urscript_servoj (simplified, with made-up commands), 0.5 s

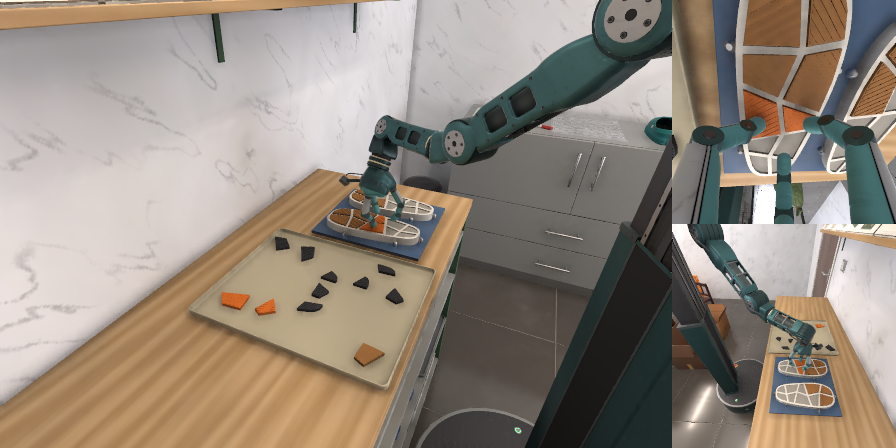R joints 53 40 46 27 -95 76, 389 -384 63, -15 -14 -98, -61 -77 20, 51, tips 0 -34 153, 30 17 152, -29 17 152. Torso joints 779. Base. Camera 416 602 622, 9 -85 -51, -99 -11 1
servoj([0.9312, 0.7017, 0.7994, 0.4687, -1.6536, 1.3303])
rq_move(167)
set_thumb([0.000, -0.034, 0.153])
set_index([0.030, 0.017, 0.152])
set_middle([-0.029, 0.017, 0.152])
set_torso([0.779])
set_base([0.000, 0.000, 0.0000])

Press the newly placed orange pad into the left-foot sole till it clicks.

servoj([0.9233, 0.7918, 0.5089, 0.4684, -1.4760, 1.2500])
rq_move(164)
set_thumb([0.000, -0.036, 0.153])
set_index([0.029, 0.017, 0.152])
set_base([0.000, 0.000, 0.0005])
